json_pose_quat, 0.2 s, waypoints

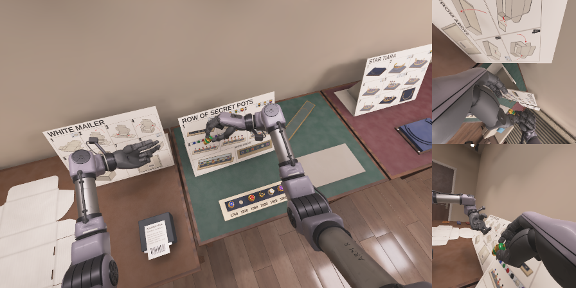R 604 -119 247, -7 72 -69, 60 59 55, 12, tips 15 33 124, 22 61 125, 5 59 125, -12 43 56, -28 40 51. L 635 95 255, 5 -97 25, -32 22 92, 45, tips 15 -17 125, 23 -77 125, 5 -77 125, -11 -40 66, -27 -37 60. Base. Head -17 60. Camera 224 -20 877, 48 -15 -87, -30 -96 0
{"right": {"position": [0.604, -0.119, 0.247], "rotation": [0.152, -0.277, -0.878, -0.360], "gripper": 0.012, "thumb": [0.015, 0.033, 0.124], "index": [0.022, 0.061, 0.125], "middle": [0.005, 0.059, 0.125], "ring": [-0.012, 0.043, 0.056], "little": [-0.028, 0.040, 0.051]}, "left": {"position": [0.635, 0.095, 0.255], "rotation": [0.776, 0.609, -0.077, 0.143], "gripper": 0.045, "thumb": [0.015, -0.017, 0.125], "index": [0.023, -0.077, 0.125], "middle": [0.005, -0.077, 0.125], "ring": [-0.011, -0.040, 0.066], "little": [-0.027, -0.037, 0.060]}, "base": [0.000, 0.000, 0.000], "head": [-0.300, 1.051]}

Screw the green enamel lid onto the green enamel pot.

{"right": {"position": [0.625, -0.094, 0.295], "rotation": [0.120, -0.207, -0.865, -0.441], "gripper": 0.000, "thumb": [0.016, 0.046, 0.120], "index": [0.022, 0.055, 0.123], "middle": [0.005, 0.053, 0.123], "little": [-0.028, 0.040, 0.052]}, "left": {"position": [0.650, 0.058, 0.292], "rotation": [0.803, 0.588, -0.047, 0.088], "middle": [0.005, -0.077, 0.126], "ring": [-0.011, -0.040, 0.067]}}
